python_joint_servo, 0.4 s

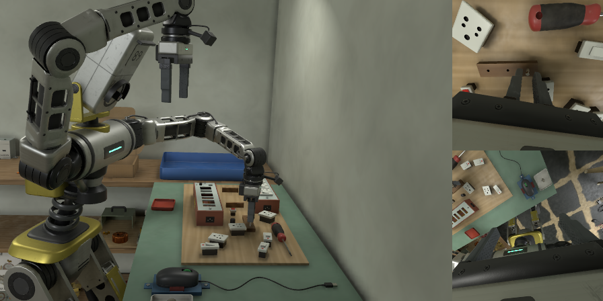R joints 161 21 -117 77 -28 110 -129, 323 -110 1291, 0 0 -100, 0 -100 0, 110. L joints 95 55 -107 96 -88 77 -137, 463 292 857, 0 0 -100, 6 -100 0, 20. Torso joints 365. Base. Camera 660 -1086 1390, -20 95 -22, 97 22 5
right.servo_j([2.816, 0.360, -2.050, 1.350, -0.485, 1.917, -2.248])
right.gripper.move(0.110)
left.servo_j([1.664, 0.966, -1.873, 1.673, -1.540, 1.344, -2.389])
left.gripper.move(0.020)
torso.move(0.365)
base.move(0.000, 0.000, 0.000)

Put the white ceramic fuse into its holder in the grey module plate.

left.servo_j([1.645, 0.959, -1.877, 1.666, -1.550, 1.325, -2.387])
